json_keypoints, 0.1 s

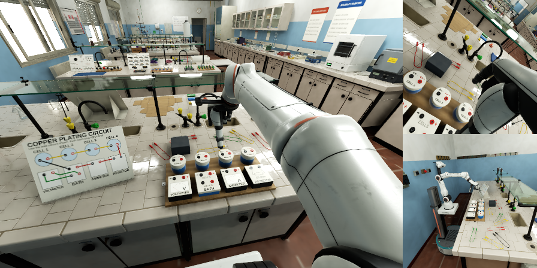R 539 -16 1223, 0 0 -100, 100 0 0, 99, tips 21 -16 175, 22 148 176, 9 61 106, -14 57 94, -30 56 85. Base. Camera 27 141 1599, 80 -15 -58, -18 -98 0
{"arm": {"points": [539.0, -15.6, 1343.0, 479.3, -15.7, 1223.1, 598.6, -15.7, 1223.0], "thumb": [21.4, -15.8, 175.2], "index": [21.5, 148.2, 175.9], "middle": [8.6, 61.4, 105.8], "ring": [-14.2, 56.9, 93.9], "little": [-30.1, 55.7, 85.0]}, "base": [0.0, 0.0, 0.000]}

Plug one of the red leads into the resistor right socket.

{"arm": {"points": [539.8, -15.7, 1342.6, 480.1, -15.7, 1222.6, 599.4, -15.7, 1222.6], "thumb": [21.2, -15.5, 175.3], "index": [21.9, 148.4, 175.9], "middle": [8.6, 61.4, 106.3], "ring": [-14.4, 57.0, 94.4], "little": [-29.7, 55.7, 84.8]}, "base": [37.3, 27.7, -0.002]}
